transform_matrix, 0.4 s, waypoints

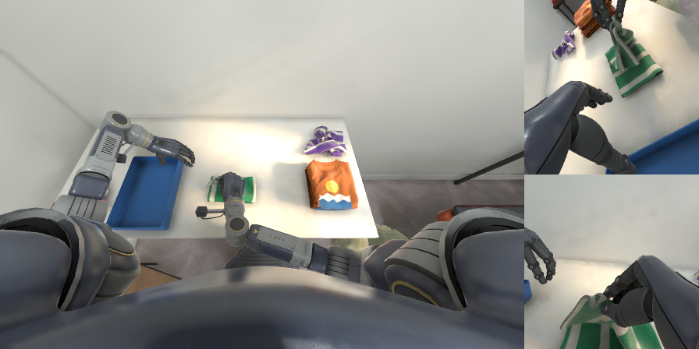R 388 153 146, 50 49 -72, 87 -28 41, 1, tips 14 35 125, 21 52 126, 1 51 126, -12 48 122, -28 49 109. L 480 354 122, 0 0 -100, 0 100 0, 96, tips 15 12 123, 21 -101 126, 4 -106 125, -12 -107 121, -28 -104 102. Base. Head 0 62. Camera 98 2 746, 47 0 -88, 0 -100 0
right matrix: -0.002 0.869 0.495 0.388 0.828 -0.276 0.487 0.153 0.560 0.411 -0.719 0.146; gripper: 0.001; thumb: 0.014 0.035 0.125; index: 0.021 0.052 0.126; middle: 0.001 0.051 0.126; ring: -0.012 0.048 0.122; little: -0.028 0.049 0.109
left matrix: -1.000 -0.001 -0.001 0.480 -0.001 1.000 0.002 0.354 0.001 0.002 -1.000 0.122; gripper: 0.096; thumb: 0.015 0.012 0.123; index: 0.021 -0.101 0.126; middle: 0.004 -0.106 0.125; ring: -0.012 -0.107 0.121; little: -0.028 -0.104 0.102
base: 0.000 0.000 0.000
head: -0.001 1.081

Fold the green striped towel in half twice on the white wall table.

right matrix: 0.025 0.849 0.528 0.395 0.829 -0.313 0.464 0.153 0.559 0.426 -0.711 0.146; gripper: 0.000; thumb: 0.020 0.076 0.104; index: 0.019 0.029 0.115; middle: 0.005 0.040 0.119; ring: -0.012 0.047 0.122
left matrix: -1.000 -0.001 -0.001 0.480 -0.001 1.000 0.003 0.354 0.001 0.003 -1.000 0.122; index: 0.021 -0.105 0.124; middle: 0.004 -0.106 0.126
